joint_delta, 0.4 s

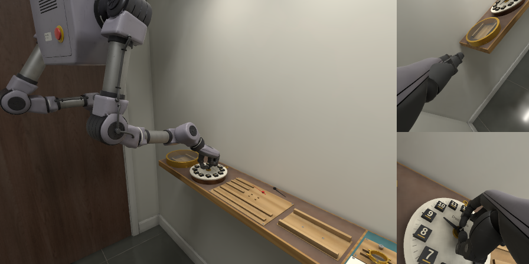R joints -22 -2 99 -27 -42 42, 349 -301 34, 7 0 -100, 88 -48 6, 1, tips 14 34 108, 22 56 110, 5 45 63, -12 43 56, -28 40 51. L joints -40 10 131 27 -58 -33, 241 239 108, 0 0 -100, -82 57 -1, 29, tips 56 -104 75, 30 -143 96, 5 -153 102, -20 -145 97, -44 -123 85. Torso joints 660. Base. Camera -405 -804 466, 77 58 -28, 60 -80 0

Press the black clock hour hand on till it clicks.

R500500500500500500508t501496500i501507500m500498507r500498506l500499504 L500500500500500500499t500500500i500500500m500500500r500500500l500500500 B500500500
